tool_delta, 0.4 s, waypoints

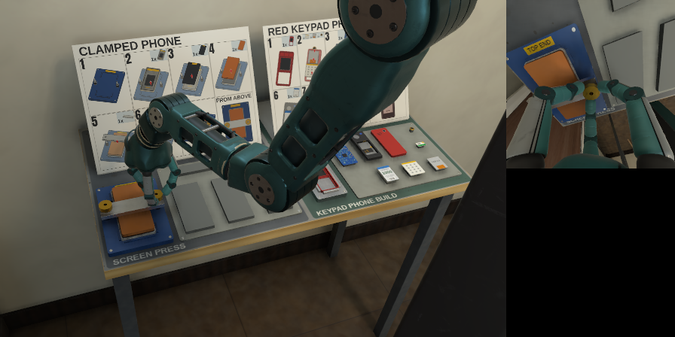R -161 773 761, 6 100 -3, 87 -7 -49, 25, tips 0 -20 152, 19 11 153, -18 11 152. Base. Camera 818, 4 67 74, 100 -7 0

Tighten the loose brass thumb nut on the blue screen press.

R497498497500505427507t500496500i502501499m497502500 B500500500
